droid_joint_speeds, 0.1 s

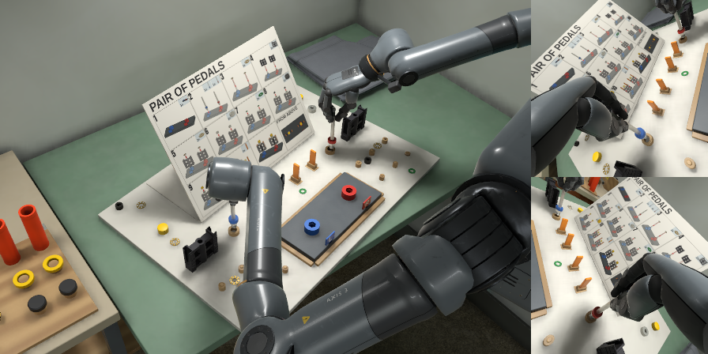R joints 42 78 -65 113 66 -27 13, 577 -227 132, 8 7 -99, 77 63 11, 0, tips 17 37 123, 24 54 124, 6 53 125, -13 49 121. L joints 27 54 -43 112 49 -48 14, 579 133 132, 8 -8 -99, -76 64 -11, 0, tips 17 -39 124, 24 -56 124, 6 -56 125, -13 -51 121. Torso joints 721. Base. Camera -30 739 1045, 46 -54 -71, -76 -65 0

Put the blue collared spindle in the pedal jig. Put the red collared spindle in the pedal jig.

[0.12, 0.17, 0.10, 0.17, 0.22, -0.14, -0.03, 0.99, 0.000, 0.000, 0.000, 0.001, -0.012, -0.003, 0.000, -0.011, -0.003, 0.000, 0.000, 0.000, 0.10, 0.11, 0.11, 0.16, 0.15, -0.17, 0.06, 1.00, 0.000, -0.016, -0.011, 0.000, 0.000, 0.000, 0.000, 0.000, 0.000, 0.000, 0.000, 0.000, -0.001, 0.000, 0.000, 0.00]
